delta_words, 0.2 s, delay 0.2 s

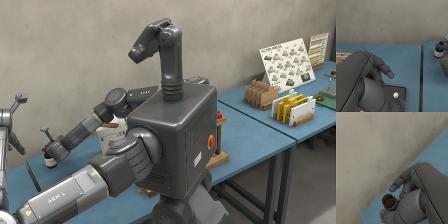R -569 802 1282, -77 50 39, 45 0 89, 22, tips 15 21 124, 15 72 126, 6 44 74, -10 40 66, -22 39 59. L -502 563 889, 19 91 38, 89 0 -46, 26, tips 15 -18 124, 15 -75 126, 6 -43 74, -10 -41 66, -22 -39 59. Base. Camera 910, -2 45 89, 100 4 0

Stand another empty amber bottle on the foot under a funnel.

R right 0 close 11t500507500i500490500m500500500r500500500l500500500 L right 0 tipaway 0 close 1t500500500i501500500m500500500r500500500l500500500 B500500500
